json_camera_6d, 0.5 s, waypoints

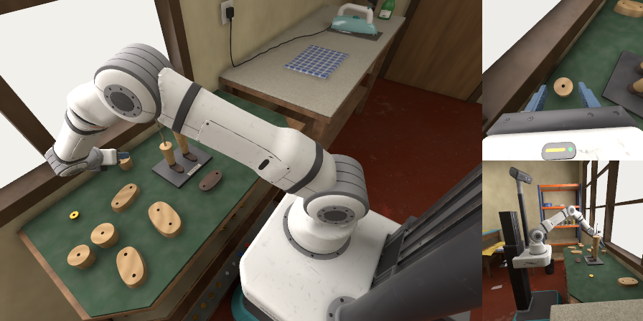R -435 -17 811, 2 -6 100, 100 -1 -2, 62. Base. Camera 1443, -2 -66 -75
{"arm": {"position": [-0.435, -0.017, 0.811], "rotation": [-0.014, -0.998, -0.064, 1.000, -0.013, -0.016], "gripper": 0.062}, "base": [0.000, 0.000, 0.000]}

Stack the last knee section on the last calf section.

{"arm": {"position": [-0.434, -0.005, 0.866], "rotation": [-0.015, -0.998, -0.060, 1.000, -0.013, -0.023], "gripper": 0.039}, "base": [0.000, 0.000, 0.000]}
